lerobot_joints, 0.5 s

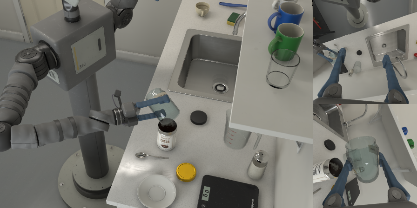R joints 93 57 -103 125 -44 -12 -123, 539 -23 245, 49 87 -4, 18 -5 98, 84. L joints -7 147 51 85 -94 154 156, 324 241 538, 0 0 -100, 0 100 0, 124. Camera 1121 -766 1276, -43 52 -73, 76 65 2
{"right_j1.pos": 93.4, "right_j2.pos": 57.1, "right_j3.pos": -103.0, "right_j4.pos": 124.9, "right_j5.pos": -44.2, "right_j6.pos": -11.7, "right_j7.pos": -123.3, "right_grip.pos": 68, "left_j1.pos": -6.8, "left_j2.pos": 146.7, "left_j3.pos": 51.3, "left_j4.pos": 84.8, "left_j5.pos": -93.9, "left_j6.pos": 154.2, "left_j7.pos": 156.1, "left_grip.pos": 100}

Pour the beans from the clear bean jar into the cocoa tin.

{"right_j1.pos": 99.2, "right_j2.pos": 59.3, "right_j3.pos": -109.2, "right_j4.pos": 129.1, "right_j5.pos": -22.3, "right_j6.pos": 0.9, "right_j7.pos": -105.0, "right_grip.pos": 60, "left_j1.pos": -6.7, "left_j2.pos": 146.7, "left_j3.pos": 51.3, "left_j4.pos": 84.9, "left_j5.pos": -93.9, "left_j6.pos": 154.2, "left_j7.pos": 156.2, "left_grip.pos": 100}
